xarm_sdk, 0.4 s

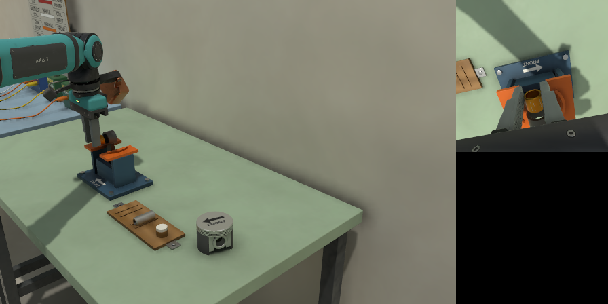R 408 559 134, 0 0 -100, -41 91 0, 24. Camera 403 -574 571, 28 87 -40, 95 -31 -1
arm.set_servo_cartesian([408.1, 559.0, 133.9, -179.9, 0.2, -156.1])
arm.set_gripper_position(188)

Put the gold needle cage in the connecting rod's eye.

arm.set_servo_cartesian([419.0, 563.6, 132.9, -179.9, 0.4, -155.9])
arm.set_gripper_position(0)
